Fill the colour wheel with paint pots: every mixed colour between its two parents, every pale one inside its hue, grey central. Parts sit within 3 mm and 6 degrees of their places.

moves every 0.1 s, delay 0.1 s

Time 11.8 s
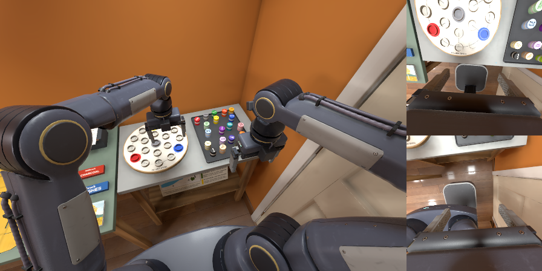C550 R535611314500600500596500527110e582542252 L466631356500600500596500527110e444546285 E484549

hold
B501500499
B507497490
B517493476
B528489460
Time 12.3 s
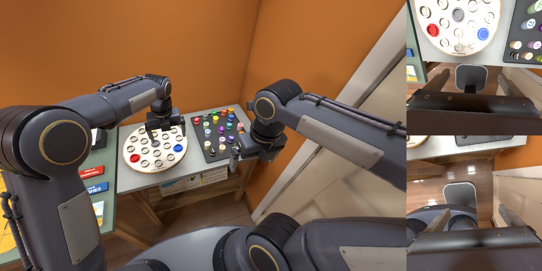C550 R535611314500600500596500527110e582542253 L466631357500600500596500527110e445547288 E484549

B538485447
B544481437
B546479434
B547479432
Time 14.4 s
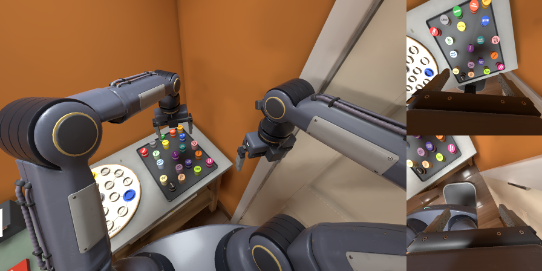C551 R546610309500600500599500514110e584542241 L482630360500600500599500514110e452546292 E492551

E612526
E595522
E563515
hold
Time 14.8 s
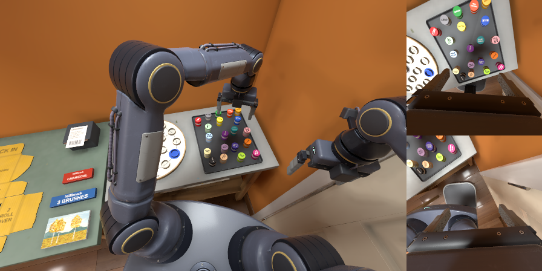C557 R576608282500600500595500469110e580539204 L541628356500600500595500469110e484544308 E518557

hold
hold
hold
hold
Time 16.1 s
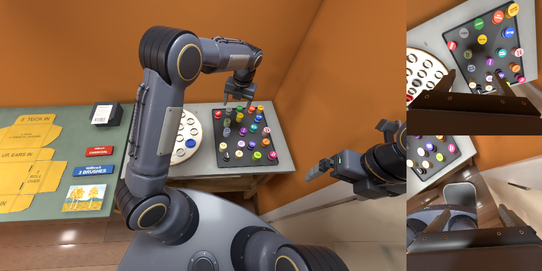C558 R580608276500600500593500462110e578539199 L531643374500600500591500459070e484550322 E522558

L473533529
L475536526500502500500
L480537520
L486535514501501500500
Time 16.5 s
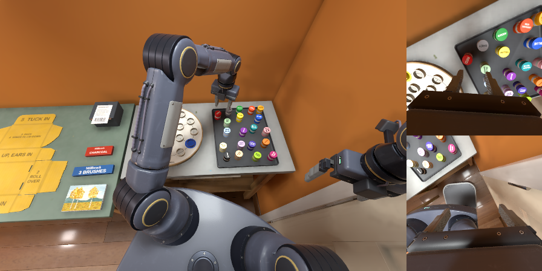C559 R580608276500600500593500462110e578539199 L521659386500600499590500457044e482558332 E522558

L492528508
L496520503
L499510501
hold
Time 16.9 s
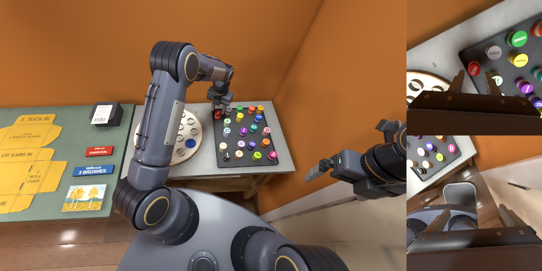C559 R580608276500600500593500462110e578539199 L519668388500600500590500456044e483563335 E522558

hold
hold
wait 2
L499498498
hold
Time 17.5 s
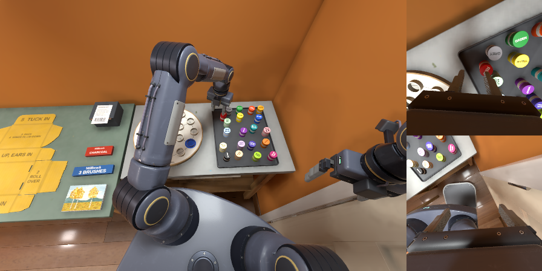C559 R580608276500600500593500462110e578539199 L519668388500600500590500456044e483563335 E522558

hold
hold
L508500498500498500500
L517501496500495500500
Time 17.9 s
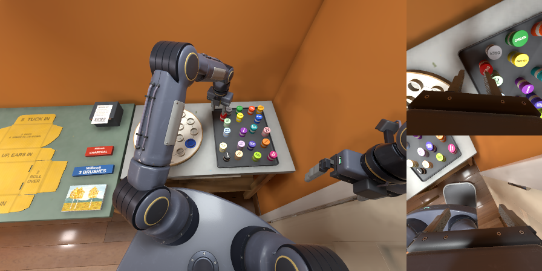C559 R580608276500600500593500462110e578539199 L519668388500600500590500457044e484563335 E522558

L519501495500494500500
L514500496499496500500
L506499498500498500500
L502499499
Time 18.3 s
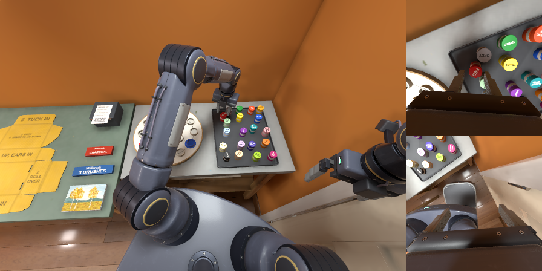C559 R580608276500600500593500462110e578539199 L526669386500600499593500463044e488565335 E522558

hold
hold
L499505500
L499512499
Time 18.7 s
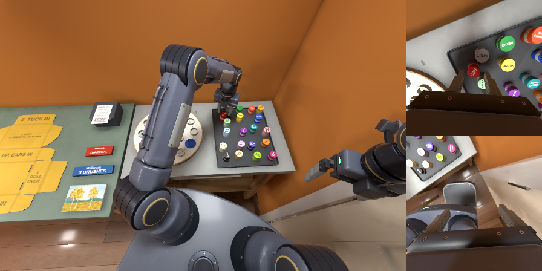C559 R580608276500600500593500462110e578539199 L526669386500600500593500463044e489565335 E522558

L499519499
L499521499500500500479
L500514500
L500507499
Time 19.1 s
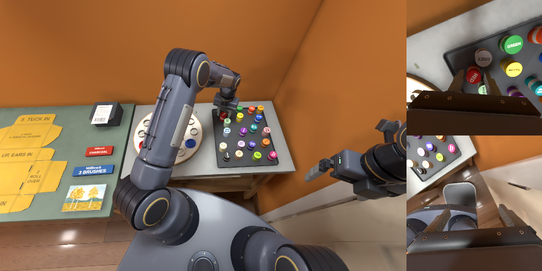C559 R580608276500600500593500462110e578539199 L526677386500600500593500463044e490569337 E522558

L499502499
hold
hold
L499500500500500500490
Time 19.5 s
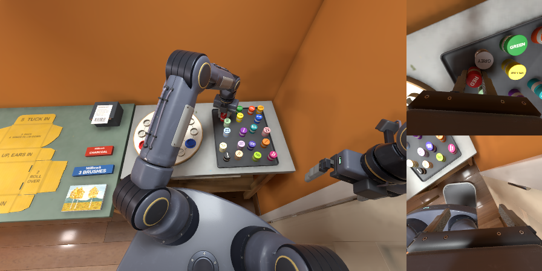C558 R580608276500600500593500462110e578539199 L526678386500600500593500463031e490570337 E522558

L499500500500500500490
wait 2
L499487499
L498474499
L493463497500499500500
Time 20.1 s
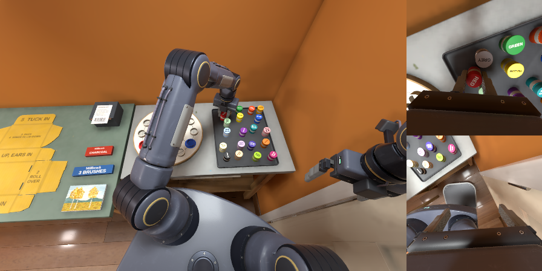C559 R580608276500600500593500462110e578539199 L526673386500600500593500463031e489567335 E522558

L485460493500498500500
L471469487500496500500
L458483481499495500500
L451492479499495500500
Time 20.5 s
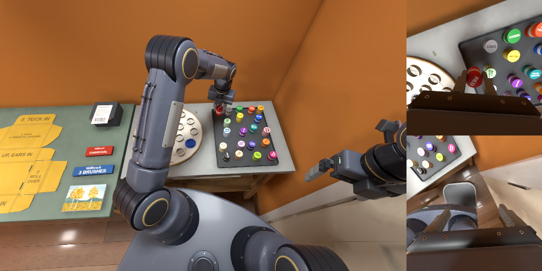C558 R580608276500600500593500462110e578539199 L514660381500600500595500468031e479554329 E522558

L449497478500495500500
L450499478500495500500
L451499478500494500500
L450499479500493500500
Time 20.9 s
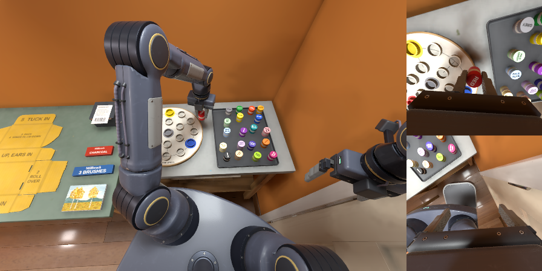C558 R580608276500600500593500462110e579539199 L492659372500600500597500476031e466546322 E522558

L450500479500494500500
L451500478499494500500
L450499478499493501500
L451499478500494501500
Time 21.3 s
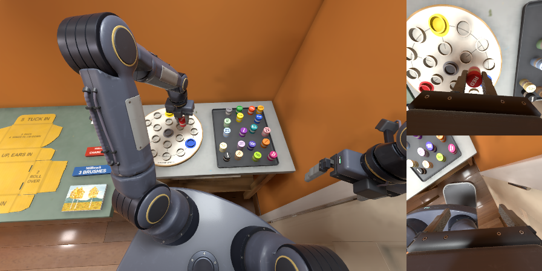C558 R580608276500600500593500462110e579539199 L471660363500600500599500486031e454541315 E522558

L451499478500494500500
L451499478500494500500
L451500479500494500500
L451502478500495501500
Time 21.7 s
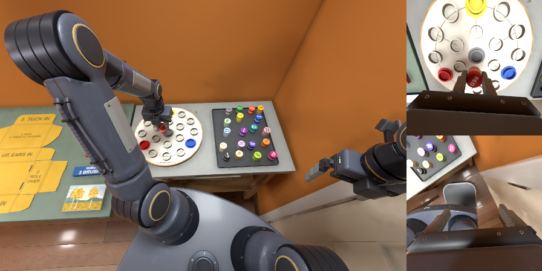C558 R580608277500600500593500462110e579539199 L449660354501600500600499495031e444538307 E522558

L451505479500496501500
L458511482500496500500
L468518486500497500500
L481521491
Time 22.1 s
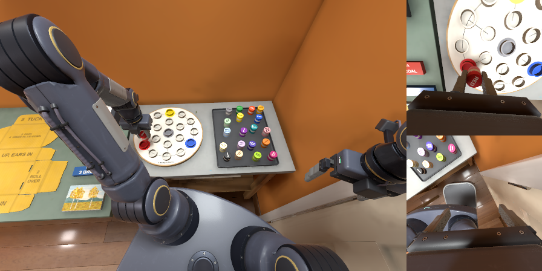C558 R580608277500600500593500462110e579539199 L431665346501600500600499501031e438539306 E522558

L493518496
L499510499
L501502500500499500500
hold
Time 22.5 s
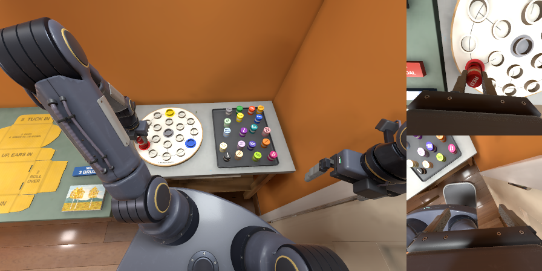C558 R580608277500600500593500462110e579539199 L429670345500600500600500501031e438542310 E522558

L500499499500500500500
L500500499
L500501499
L501504499
L501509499
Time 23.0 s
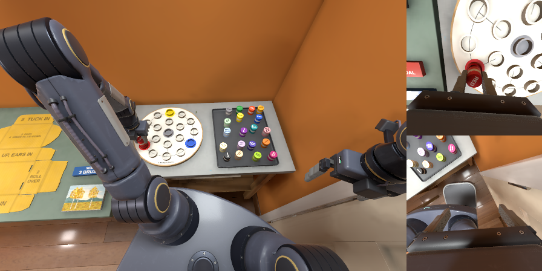C558 R580608277500600500593500462110e579539199 L429670345500600500600500501031e438542311 E522558

L500512499500500500513
L500508499
hold
hold
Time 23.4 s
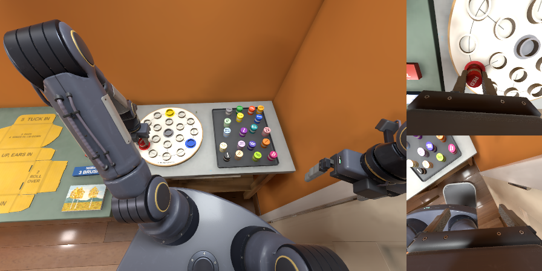C558 R580608277500600500593500462110e579539199 L430674345500600500600500501031e437544314 E522558

hold
hold
hold
hold
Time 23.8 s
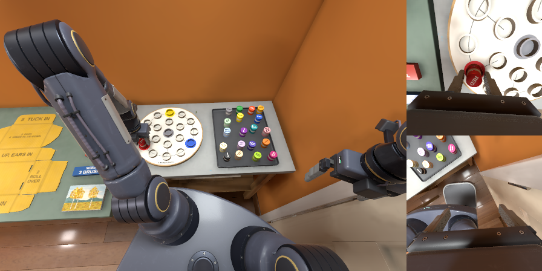C558 R580608277500600500593500462110e579539199 L430674345500600500600500501044e437544314 E522558

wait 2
L500485500
L503472501
L519473505500501500500
L536483511500503500500
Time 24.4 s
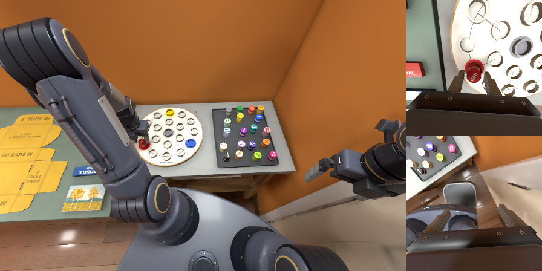C558 R580608277500600500593500462110e579539199 L431667346500600500600500501044e439540307 E522558

L546491515500504500500
L549497516500505500500
L550499516500505500500
L549499516500505500500
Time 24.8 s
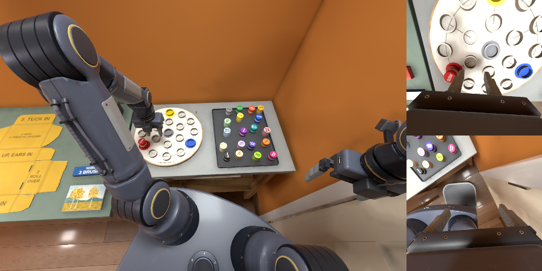C558 R580608277500600500593500462110e579539199 L451664352500600500600500494044e448540311 E522558

L548500516500506500500
L549500516500506499500
L550499516500506499500
L548499515500506500500
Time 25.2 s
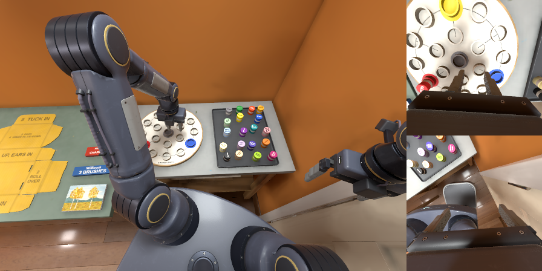C558 R580608277500600500593500462110e579539199 L473664360500600499599500486044e458542317 E522558

L549500515501507500500
L549500516501507499500
L548499516500506499500
L548499516500506500500
